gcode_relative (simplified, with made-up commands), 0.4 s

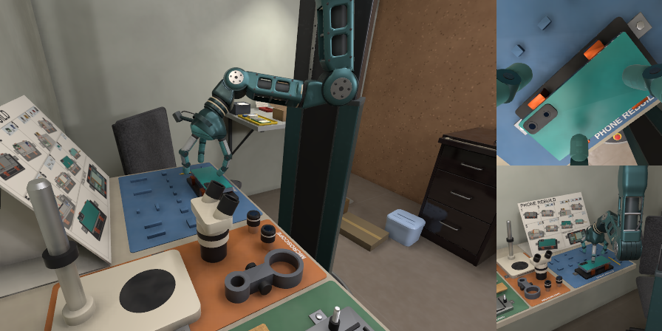R 255 -225 882, 7 -17 -98, -97 23 -11, 86, tips 0 -53 153, 43 25 153, -44 25 153. Base. Camera 769 213 1160, -80 -46 -38, -50 86 2

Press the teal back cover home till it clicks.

G91 G1 X8.0 Y-20.5 Z-0.3 A-5.0 B-0.8 C9.7 S84.1
